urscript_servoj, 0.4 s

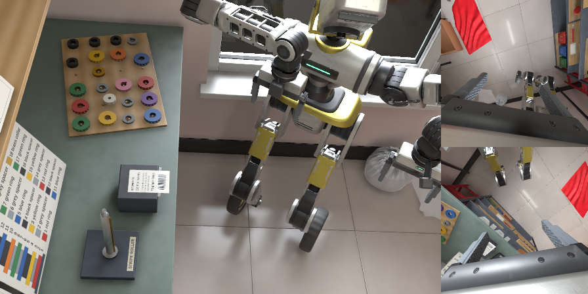R joints 129 22 -90 98 -52 98 -101, 338 -37 332, 0 0 -100, 0 100 0, 110. L joints -14 121 33 107 123 -95 32, 358 339 285, 0 0 -100, 0 -100 0, 110. Torso joints 353. Base. Camera 1259 192 1323, -58 -23 -78, -47 88 9
servoj([2.2547, 0.3756, -1.5771, 1.7092, -0.9028, 1.7135, -1.7588]) # right
rq_move(0) # right
servoj([-0.2491, 2.1040, 0.5710, 1.8757, 2.1460, -1.6544, 0.5510]) # left
rq_move(0) # left
set_torso([0.353])
set_base([0.000, 0.000, 0.0000])

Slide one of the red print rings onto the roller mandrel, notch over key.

servoj([2.2536, 0.3794, -1.5771, 1.7112, -0.9029, 1.7140, -1.7602]) # right
servoj([-0.2500, 2.1071, 0.5726, 1.8754, 2.1487, -1.6543, 0.5526]) # left
set_base([0.108, -0.006, -0.1197])
